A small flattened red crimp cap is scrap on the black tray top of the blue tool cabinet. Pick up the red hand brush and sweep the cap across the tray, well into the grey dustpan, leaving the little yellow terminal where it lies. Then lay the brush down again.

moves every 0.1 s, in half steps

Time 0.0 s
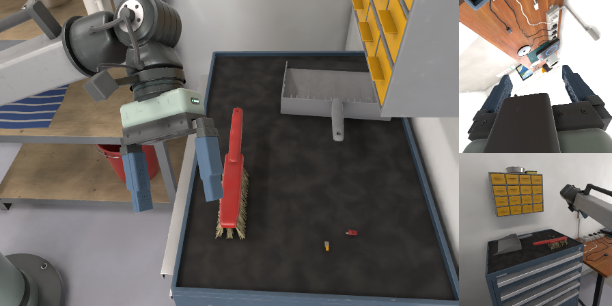C548 R479608322514563423591461485094e448581370

hold
R504504509502502495500
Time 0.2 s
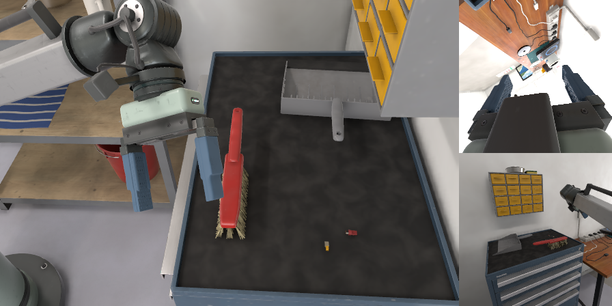C548 R480608322514563423591461485094e449581370

R512508521506502489494
R523514542512504477500
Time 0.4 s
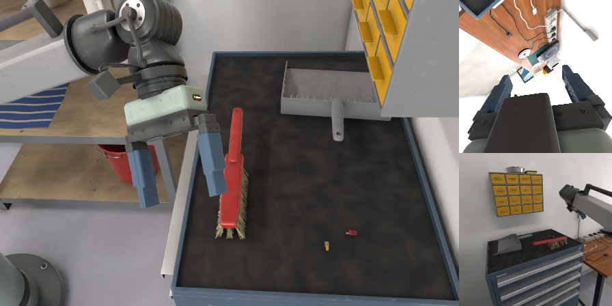C548 R481609325517564425588456483093e449581371

R536522565518508468489
R546530584526512460500
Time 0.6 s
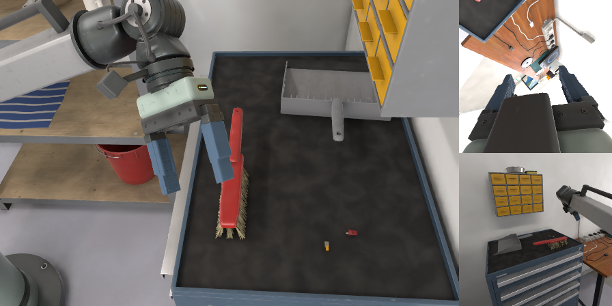C548 R486612333523567429580446476083e449582376

R549532590530516458494
R552532597533518457500
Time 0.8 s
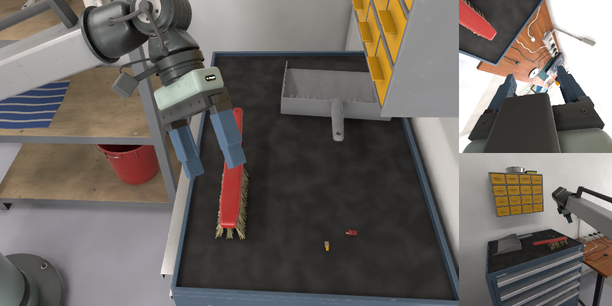C548 R492616344530570435569437464077e450583381

R552532602537518460495
R551532600539518465500
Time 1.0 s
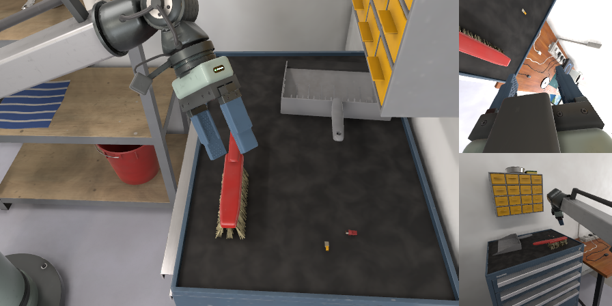C548 R497619355537573443556434450072e452585387

R550532598539520470495
R550534598540520471500
